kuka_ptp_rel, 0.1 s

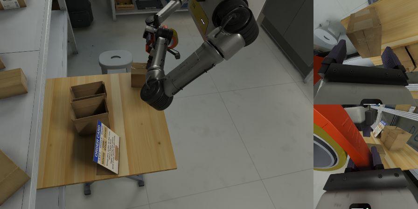R joints -27 47 -20 120 135 -44 49, 243 -165 279, 22 98 1, 93 -21 32, 30. L joints 49 12 -97 125 36 -102 75, 260 -34 256, 21 -5 -98, 55 83 8, 94. Torso joints 234. Base. Camera 485 826 1079, -18 -57 -80, -98 21 7

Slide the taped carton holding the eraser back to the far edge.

R: PTP_REL {A1 0.90, A2 0.48, A3 -0.31, A4 -0.41, A5 1.12, A6 -0.10, A7 2.45}
R: GRIP(0.0)
L: PTP_REL {A1 -2.17, A2 0.14, A3 -1.63, A4 0.95, A5 -7.01, A6 -1.47, A7 5.46}
